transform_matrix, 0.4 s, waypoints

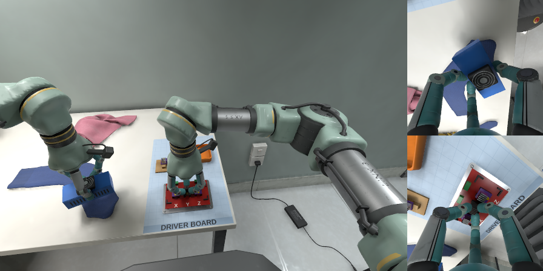R 453 -8 40, 1 0 -100, -100 1 -1, 13, tips 0 -16 146, 11 7 146, -12 8 147. L 470 246 85, 0 -1 -100, -95 -32 0, 39, tips 0 43 146, 11 -16 141, -11 -16 141. Base. Camera 111 -10 513, 76 -10 -64, -13 -99 0
right matrix: -0.006 -1.000 0.005 0.453 -1.000 0.006 -0.003 -0.008 0.003 -0.005 -1.000 0.040; gripper: 0.013; thumb: 0.000 -0.016 0.146; index: 0.011 0.007 0.146; middle: -0.012 0.008 0.147
left matrix: 0.321 -0.947 -0.001 0.470 -0.947 -0.321 -0.006 0.246 0.005 0.003 -1.000 0.085; gripper: 0.039; thumb: 0.000 0.043 0.146; index: 0.011 -0.016 0.141; middle: -0.011 -0.016 0.141
base: 0.000 0.000 0.000

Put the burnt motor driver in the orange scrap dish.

right matrix: -0.015 -1.000 0.005 0.456 -1.000 0.015 -0.004 -0.009 0.004 -0.005 -1.000 0.059; gripper: 0.000; thumb: 0.000 -0.008 0.143; index: 0.004 0.002 0.142; middle: -0.002 0.002 0.142
left matrix: 0.320 -0.947 -0.001 0.470 -0.947 -0.320 -0.006 0.246 0.006 0.003 -1.000 0.085; gripper: 0.024; thumb: 0.000 0.004 0.131; index: 0.008 0.010 0.133; middle: -0.009 0.010 0.133
